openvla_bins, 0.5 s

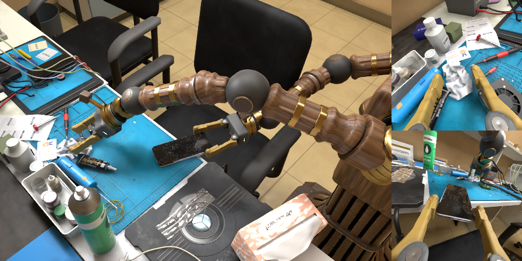R 24 29 998, -92 33 -19, -38 -70 61, 76. L -323 22 955, -82 46 34, -14 -74 66, 59. Camera 783, 2 -66 -75

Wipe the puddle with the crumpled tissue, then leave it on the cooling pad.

128 128 128 128 128 128 189 123 133 132 130 128 129 151
